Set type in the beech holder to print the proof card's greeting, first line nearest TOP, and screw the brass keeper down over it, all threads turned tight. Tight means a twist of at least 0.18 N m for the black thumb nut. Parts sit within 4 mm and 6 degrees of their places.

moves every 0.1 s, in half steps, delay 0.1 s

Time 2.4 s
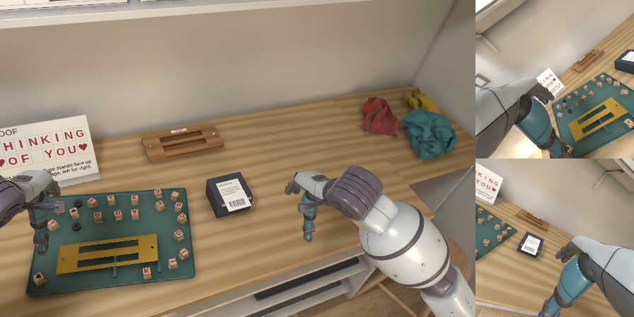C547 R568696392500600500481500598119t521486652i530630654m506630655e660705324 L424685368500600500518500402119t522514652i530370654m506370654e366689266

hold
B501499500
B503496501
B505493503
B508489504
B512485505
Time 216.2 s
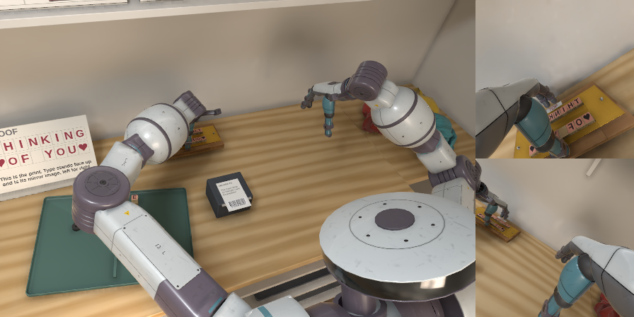C547 R594696487500600500461500592119t521486652i530630654m506630655e698705440 L485747507500600500538500408094t522499654i534384655m509384654e451676376

L505468491
L502468495t500501500
L502476499e501484497
L500486500e503486501
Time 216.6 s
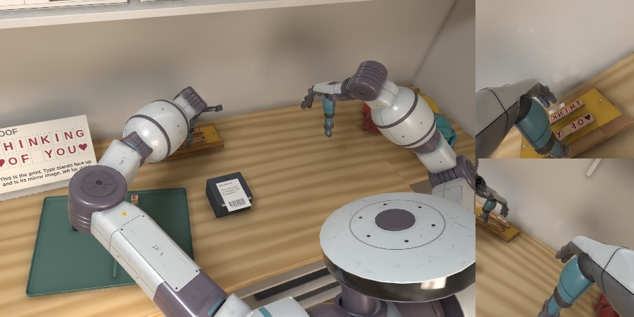C547 R594696487500600500461500592119t521486652i530630654m506630655e698705440 L485741505500600500538500408095t522499653i534384655m509384654e450674374

hold
hold
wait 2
Li499499500m500501500
Lt500504500i497495500m499515499
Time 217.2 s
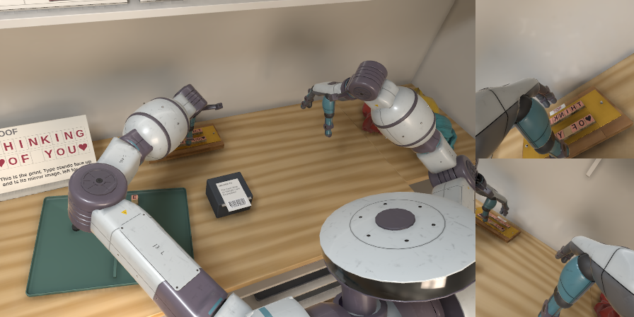C547 R594696487500600500461500592119t521486652i530630654m506630655e698705440 L485740505500600500538500408095t522500653i534384655m509384654e450672374

Lt500508500i493491499m498546477
Lt500512499i490489498m499555455
Lt500510499i492492498m500541448
Li495495499
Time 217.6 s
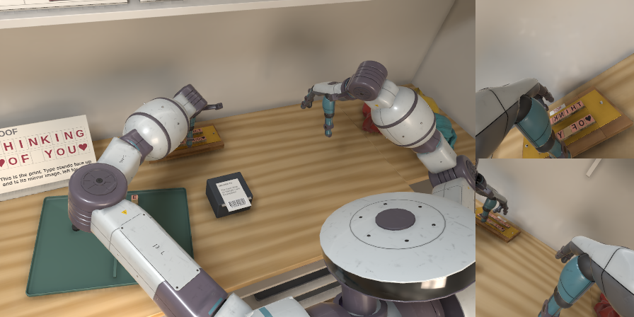C547 R594696487500600500461500592119t521486652i530630654m506630655e698705440 L485740505500600500538500408085t521510653i525373653m507437621e450672374

hold
Lm501501493
Lm501500495
hold
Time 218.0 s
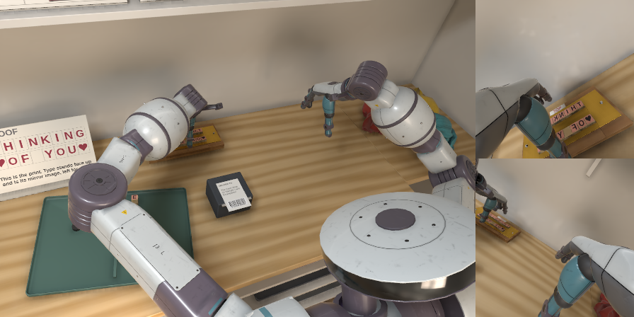C547 R594696487500600500461500592119t521486652i530630654m506630655e698705440 L485740505500600500538500408085t521514652i522370653m508446596e450672374

Lm500500498
Lt500494501i499508502
L498492496t500491501i499512502
L490484489500496500500t500489501i500513501
L473484473500488500500t500489500i500511500
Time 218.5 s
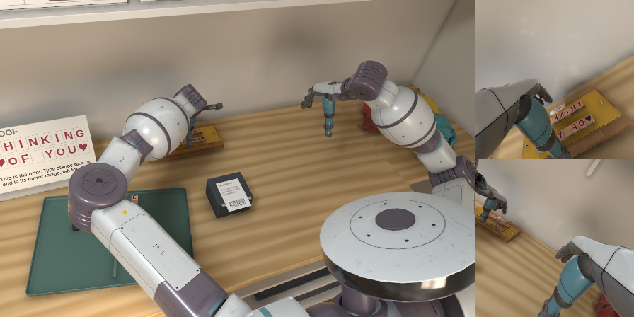C547 R594696487500600500461500592119t521486652i530630654m506630655e698705440 L485739505500600500538500408076t522508653i521378654m509446593e450672374

L455494453500480500500t500489500i500510500
L431500429500470500500t500489500i500510500e458488443
L416500412500462500500t500490499i500511494e454488434
L410498404500458500500t500490495i501511489e453490427
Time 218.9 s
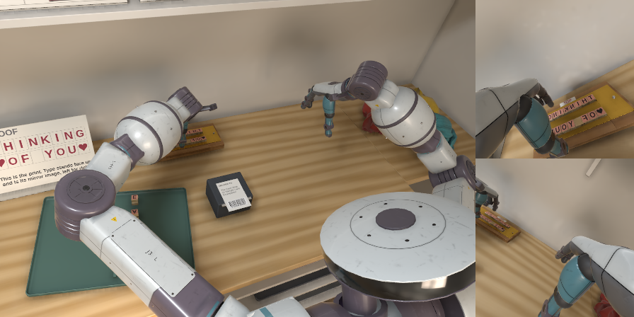C547 R594696487499600500461500592119t521486652i530630654m506630655e698705440 L477738496500600500550500414055t522494653i521392655m509446593e444670366

L406502401497458499500t501489487i502510484e455492422
L405500402497456499500t502489481i503509486e458494425
L404498400498456501500i502509492e463498425
L406502399496456502500t501493492i501503497e466504427
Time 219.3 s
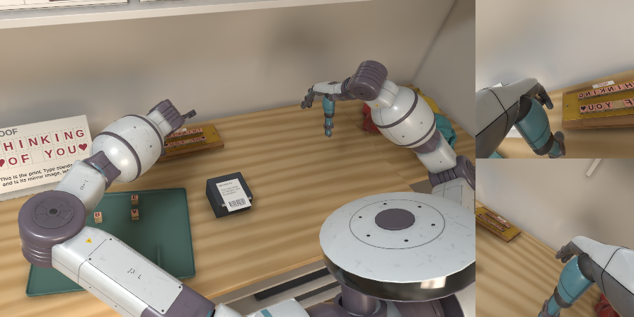C547 R594695487499600500461500592119t521486652i530630654m506630655e698705440 L458737476500600501574500433032t523479641i524407638m509446593e434668349

L406502399498456501500i500503499e471502427
L406502399497456499500t500497500i500501500e473504428
L404502400497458499500e475508427
L405500402498458501500t500498500e479506426
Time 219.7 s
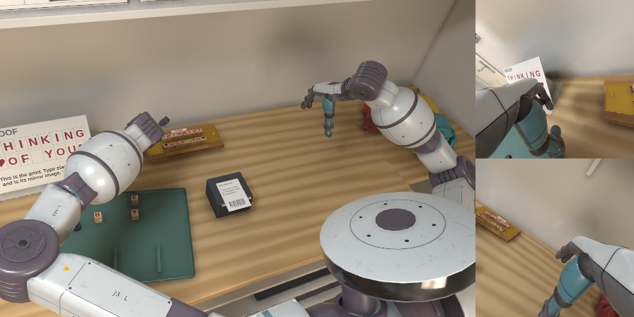C547 R594696487500600500461500592119t521486652i530630654m506630655e698705440 L438737455500600501591500459023t524473633i525412635m509446593e427670333

L407502403498458501500i500502499e483504435
R500502500 L418508411496460500500t500499500i500501500
L429514428497466499500
L450536449498478501500i500499500
